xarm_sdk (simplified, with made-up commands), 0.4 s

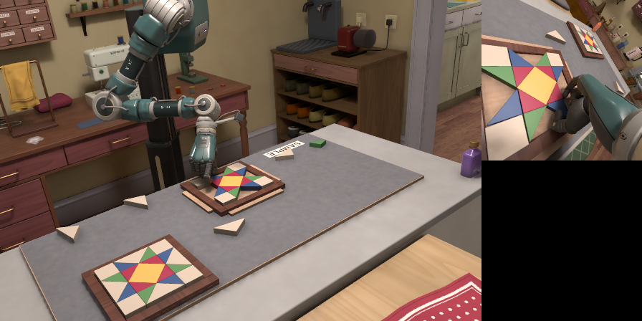R 203 -340 31, 0 0 -100, 6 -100 0, 19, tips 17 22 107, 17 69 108, 7 44 69, -10 41 62, -22 40 56. Base. Camera 631 -1502 664, -25 87 -42, 97 23 -9
arm.set_servo_cartesian([202.7, -340.2, 31.2, -179.8, 0.2, 3.4])
arm.set_gripper_position(166)
arm.move_thumb(17.2, 22.3, 106.7)
arm.move_index(17.3, 68.7, 108.0)
arm.move_middle(6.5, 43.6, 69.2)
arm.move_ring(-9.5, 40.8, 62.0)
arm.move_little(-21.5, 40.3, 55.7)
base.move(0.0, 0.0, 0.0)

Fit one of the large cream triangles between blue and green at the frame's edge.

arm.set_servo_cartesian([200.2, -342.6, 39.7, -180.0, 0.1, 3.1])
arm.set_gripper_position(181)
arm.move_thumb(16.7, 20.5, 106.7)
arm.move_index(16.3, 73.0, 108.0)
arm.move_middle(6.5, 43.6, 69.4)
arm.move_ring(-9.6, 40.1, 62.4)
arm.move_little(-21.2, 39.8, 56.0)
